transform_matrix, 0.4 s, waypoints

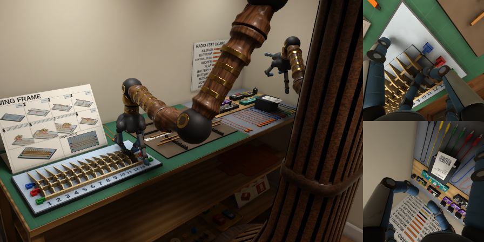R 519 -622 1008, 49 -42 -77, 42 88 -22, 37, tips 0 -29 163, 146 0 157, 0 28 163, -146 0 158. L 528 434 814, 1 4 -100, -1 -100 -4, 2, tips 0 12 178, 116 0 177, 0 -10 178, -122 0 175. Base. Camera -478 1077 1483, 67 -62 -40, -66 -75 5
right matrix: -0.766 0.420 0.486 0.519 0.215 0.881 -0.422 -0.622 -0.605 -0.219 -0.765 1.008; gripper: 0.037; thumb: 0.000 -0.029 0.163; index: 0.146 0.000 0.157; middle: 0.000 0.028 0.163; ring: -0.146 0.000 0.158
left matrix: 1.000 -0.008 0.007 0.528 -0.009 -0.999 0.044 0.434 0.006 -0.044 -0.999 0.814; gripper: 0.002; thumb: 0.000 0.012 0.178; index: 0.116 0.000 0.177; middle: 0.000 -0.010 0.178; ring: -0.122 0.000 0.175
base: 0.000 0.000 0.000

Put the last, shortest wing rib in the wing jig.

right matrix: -0.765 0.419 0.489 0.518 0.214 0.882 -0.421 -0.621 -0.608 -0.217 -0.764 1.009
left matrix: 1.000 -0.008 0.007 0.529 -0.008 -0.999 0.044 0.435 0.006 -0.044 -0.999 0.815; gripper: 0.008; thumb: 0.000 0.014 0.178; index: 0.131 0.000 0.169; middle: 0.000 -0.014 0.178; ring: -0.136 0.000 0.165
base: 0.000 -0.001 0.000
